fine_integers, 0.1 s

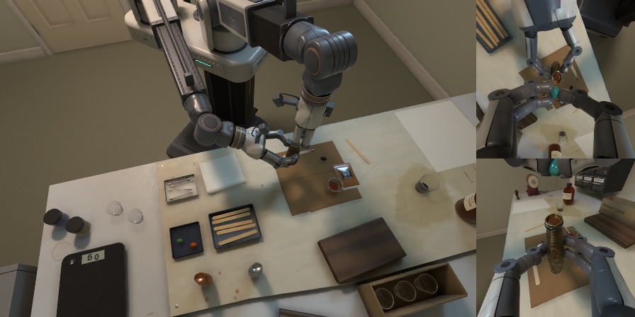R 348 572 115, -41 85 -34, 90 44 1, 20, tips 0 -19 144, 12 17 146, -12 19 146. L 349 583 201, -2 -1 -100, -97 -23 3, 4, tips 0 11 129, 12 -10 131, -12 -10 130. Camera 734 647 728, -41 -28 -87, -52 85 -3
34828,57176,11500,-10481,-16905,-7445,1952,0,-1872,14433,1151,1712,14600,-1151,1869,14636,34857,58263,20115,24417,-19360,-174,405,0,1101,12926,1152,-1044,13074,-1151,-984,13039

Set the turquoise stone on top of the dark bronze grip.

34837,57152,11537,-10481,-16903,-7446,508,0,235,13467,1152,-64,13827,-1151,-212,13753,34699,57347,18263,24984,-18766,-50,0,0,713,12781,1151,-575,12844,-1152,-679,12875
